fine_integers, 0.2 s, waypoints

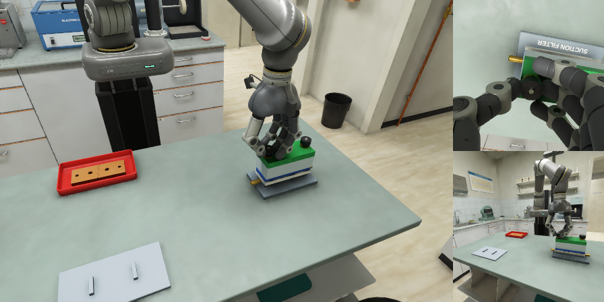R 630 298 132, -1 0 -100, -16 99 0, 21, tips 0 -20 175, 30 13 175, 0 24 178, -30 14 175. Base. Camera 1121 -6 545, -74 30 -60, 36 93 2
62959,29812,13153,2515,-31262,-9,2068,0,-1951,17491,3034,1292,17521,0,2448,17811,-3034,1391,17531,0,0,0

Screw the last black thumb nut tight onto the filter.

62818,29999,13242,-4866,-31072,-37,608,0,-1151,17191,3034,1487,17621,0,1448,17611,-3034,1588,17630,-8,0,5
